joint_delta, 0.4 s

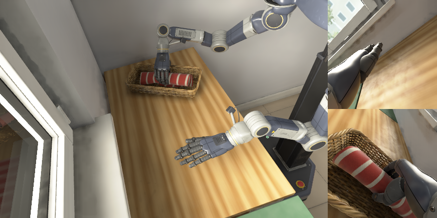R joints 44 56 -34 57 68 -98 -73, 555 -329 898, 0 5 -100, 39 92 5, 51, tips 18 12 125, 20 79 125, 4 76 126, -13 74 122, -28 71 109. L joints -9 11 5 110 -6 -57 5, 561 171 923, 45 1 -89, -89 -1 -45, 30, tips 55 -104 74, 27 -144 97, 4 -153 102, -17 -142 101, -40 -123 85. Torso joints 567. Base. Camera 705 570 1685, -8 -66 -75, -96 25 -12

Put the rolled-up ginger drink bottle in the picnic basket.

R501506477496467493506485t501545486i500474494m501485496r501495498l500499500 L500500500500500500500499t500500500m500500500r499497496l500501500 B500500500
